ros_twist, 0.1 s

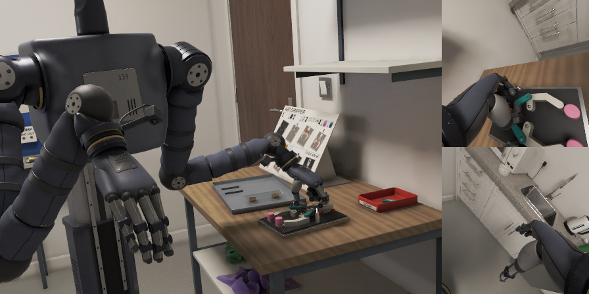R 469 -133 262, 0 0 -100, 100 0 0, 96, tips 15 -12 123, 21 106 124, 4 106 125, -13 107 122, -28 104 102. L 178 537 48, 5 2 -100, -93 -36 -6, 10, tips 18 -29 107, 18 -65 107, 7 -44 74, -10 -40 66, -21 -39 59. Base. Camera 1059 -403 524, -79 57 -20, 60 80 -9

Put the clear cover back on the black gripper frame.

right_twist: {linear: {x: 0.000, y: 0.000, z: 0.000}, angular: {x: 0.00, y: 0.00, z: 0.00}}
right_gripper: {position: 0.096}
right_thumb: {thumb_x: 0.000, thumb_y: 0.000, thumb_z: 0.000}
right_index: {index_x: 0.000, index_y: 0.000, index_z: 0.000}
right_middle: {middle_x: 0.000, middle_y: 0.000, middle_z: 0.000}
right_ring: {ring_x: 0.000, ring_y: 0.000, ring_z: 0.000}
right_little: {little_x: 0.000, little_y: 0.000, little_z: 0.000}
left_twist: {linear: {x: 0.001, y: -0.005, z: 0.113}, angular: {x: 0.00, y: 0.00, z: 0.00}}
left_gripper: {position: 0.010}
left_thumb: {thumb_x: 0.000, thumb_y: 0.000, thumb_z: 0.000}
left_index: {index_x: 0.000, index_y: 0.000, index_z: 0.000}
left_middle: {middle_x: 0.000, middle_y: 0.000, middle_z: 0.000}
left_ring: {ring_x: 0.000, ring_y: 0.000, ring_z: 0.000}
left_little: {little_x: 0.000, little_y: 0.000, little_z: 0.000}
cmd_vel: {linear: {x: 0.000, y: 0.000}, angular: {z: 0.00}}
